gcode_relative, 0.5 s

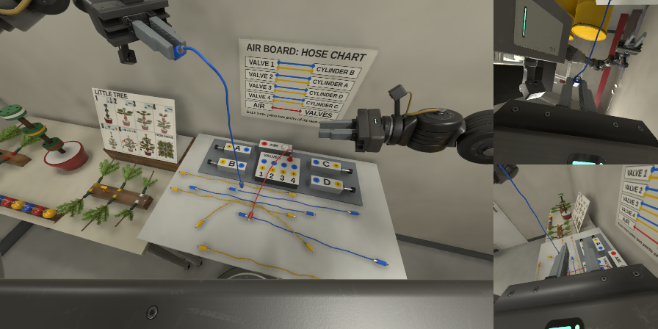R 476 -204 341, 33 90 -28, 94 -34 0, 27. L 435 116 545, -60 -75 -26, 78 -62 -1, 14. Base. Head 0 53. Camera 125 0 648, 61 0 -80, 0 -100 0

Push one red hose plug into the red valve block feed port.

T2 G91 G1 X0.0 Y0.0 Z0.0 A0.0 B0.0 C0.0 S0.5
